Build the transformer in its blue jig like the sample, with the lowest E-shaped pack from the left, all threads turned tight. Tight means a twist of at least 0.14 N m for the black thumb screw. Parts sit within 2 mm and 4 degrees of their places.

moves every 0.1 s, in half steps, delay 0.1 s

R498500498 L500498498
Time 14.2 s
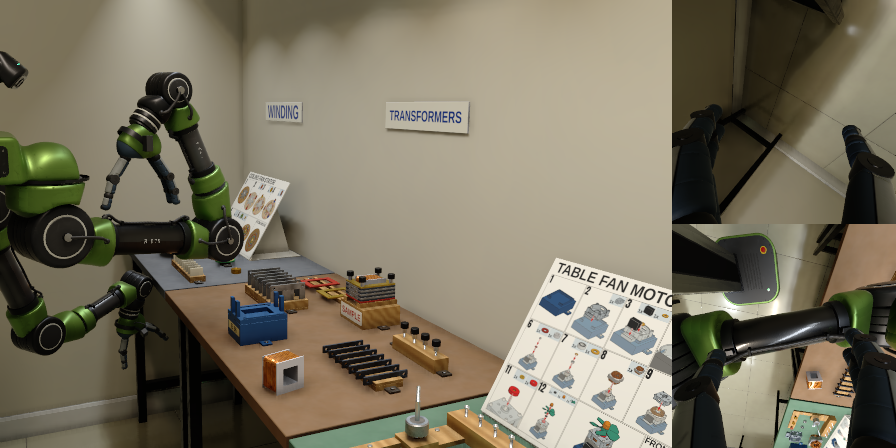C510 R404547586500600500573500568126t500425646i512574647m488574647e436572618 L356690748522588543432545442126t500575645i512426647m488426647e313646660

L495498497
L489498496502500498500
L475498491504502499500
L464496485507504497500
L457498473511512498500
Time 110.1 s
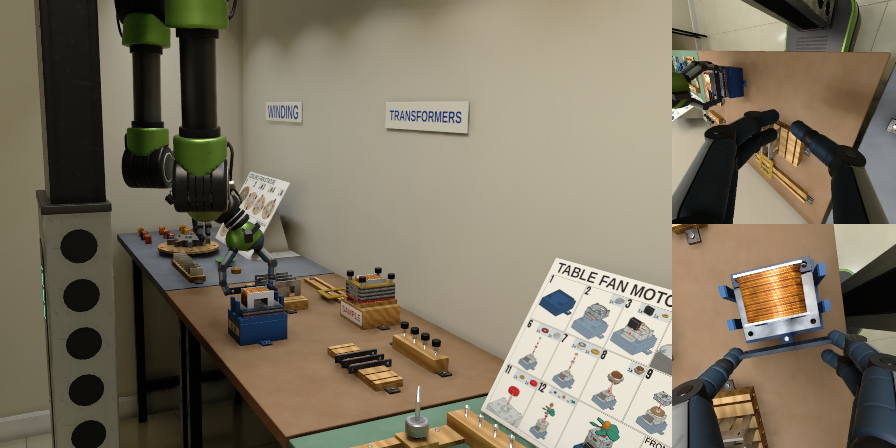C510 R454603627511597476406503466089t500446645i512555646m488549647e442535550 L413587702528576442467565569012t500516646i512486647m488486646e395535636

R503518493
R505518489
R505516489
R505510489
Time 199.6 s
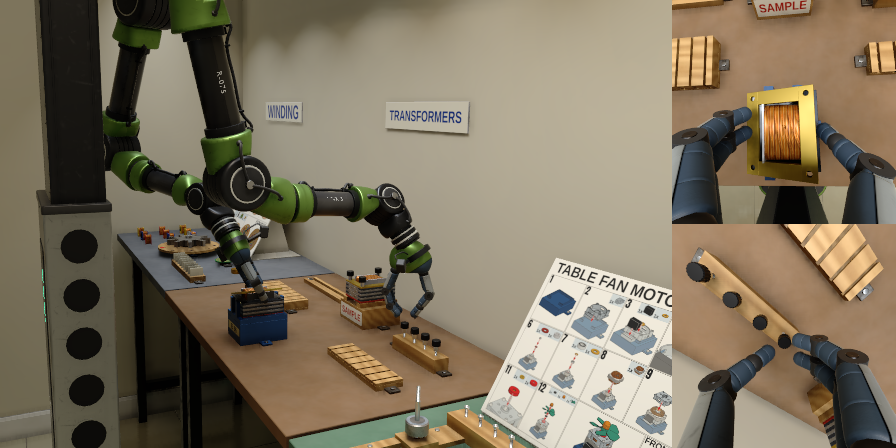C510 R543606595495600501404495529018t500482646i512517647m488517646e458533553 L461601613540588524533511406070t500545646i512457647m488457647e365527665

L497494501t500510499i500490500m500490500
L497494501499500497500m500490500
L497496501495500493500t500506500
L496496505489500490500
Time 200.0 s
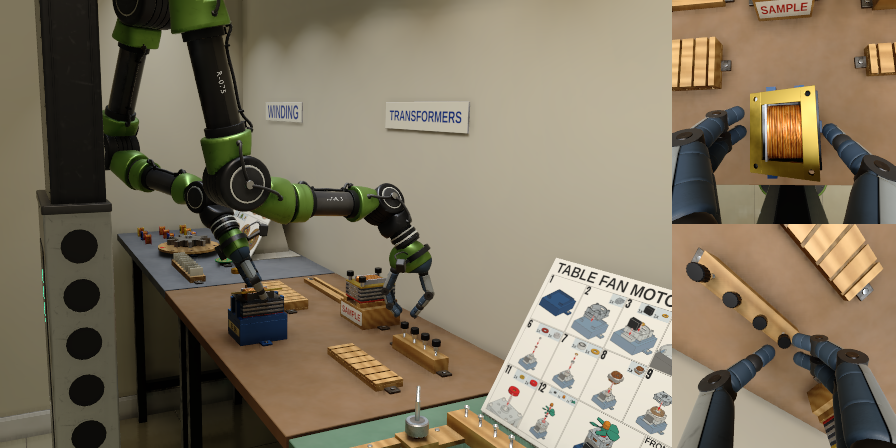C510 R543606595496600501404495529018t500482646i512517647m488517646e458533553 L461600614541588524533510406087t500553645i512448647m488449647e365527665

L493496505485500486500m500498500
L492496507480500482500
L492496507477500478500
L492496507477498478500
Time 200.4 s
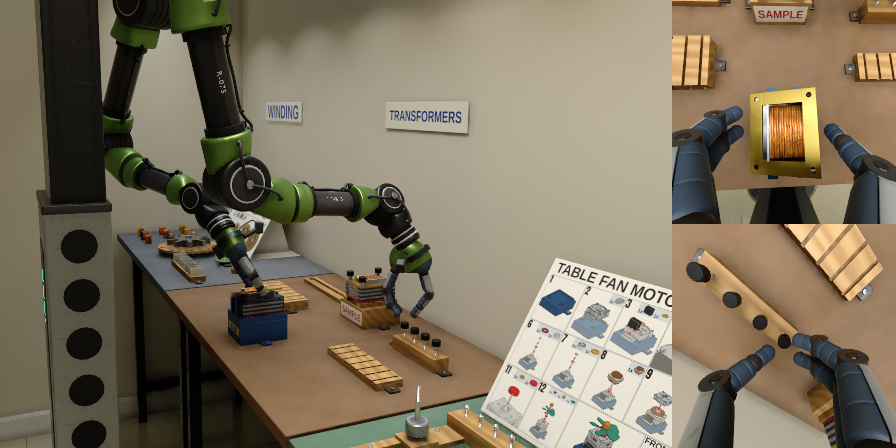C510 R543606595495600501404495529018t500482646i512517647m488517646e458533553 L460600615548586516533499406090t500554646i512447647m488447647e360525667

L493498505480498482500
L496502505483498485500
L496506503
L498510499
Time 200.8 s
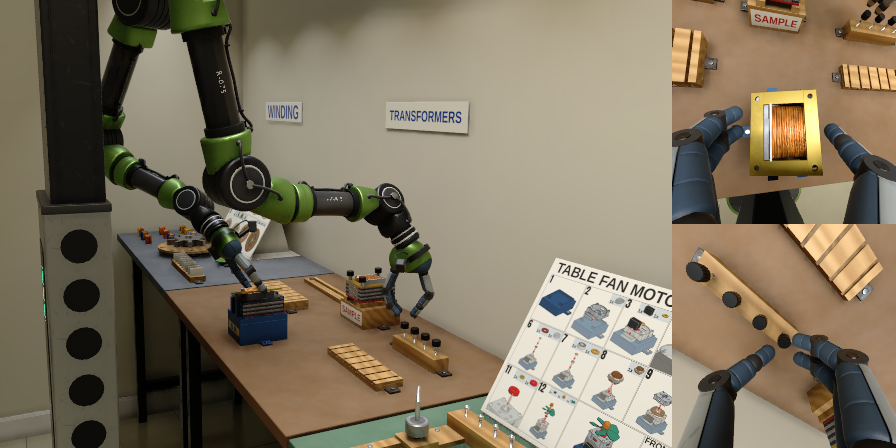C510 R543606595496600501404495529018t500482646i512517647m488517646e458533553 L460600615556582506533484407090t500554646i512447647m488447647e354522667

L499508497499500497500
L502506496
hold
hold
